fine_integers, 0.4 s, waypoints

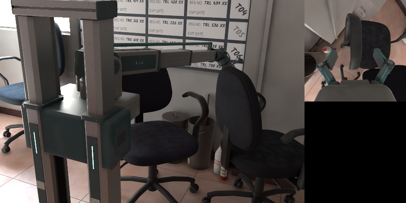R 988 -403 736, 10 -60 -79, -75 -57 34, 96. Base. Camera -913 -649 1282, 86 38 -34, 41 -91 1
98776,-40269,73575,23422,-10069,4730,9599,0,0,0

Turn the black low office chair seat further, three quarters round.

99031,-40457,72475,23275,-10377,4529,9600,3,19,0
